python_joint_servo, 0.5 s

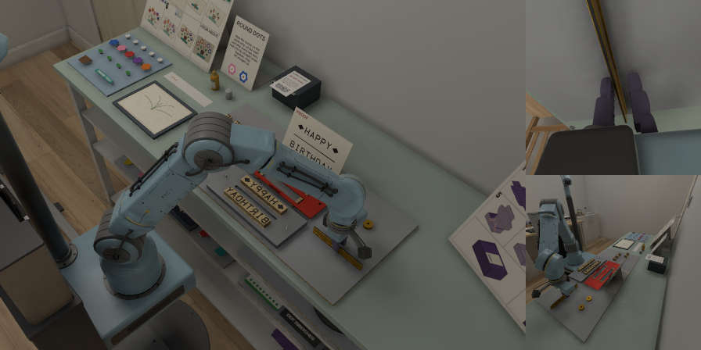R joints 45 32 0 94 -18 64 -152, 438 -376 33, 1 -1 -100, 100 0 1, 16. Torso joints 343. Camera -190 -774 1087, 46 49 -74, 73 -68 0
arm.servo_j([0.788, 0.550, 0.008, 1.633, -0.306, 1.113, -2.649])
arm.gripper.move(0.016)
torso.move(0.343)

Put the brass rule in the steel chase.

arm.servo_j([0.788, 0.550, 0.008, 1.633, -0.306, 1.114, -2.648])
arm.gripper.move(0.000)
